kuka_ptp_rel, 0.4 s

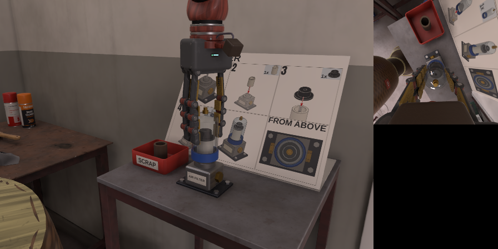R joints -14 4 34 102 0 40 -73, 505 120 125, 0 0 -100, 100 -5 0, 52. Torso joints 249. Camera 154 -320 305, 54 79 -29, 82 -57 0

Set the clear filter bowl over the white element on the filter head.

PTP_REL {A1 0.00, A2 0.67, A3 0.46, A4 -0.23, A5 0.00, A6 -0.91, A7 0.00}
GRIP(42.9)
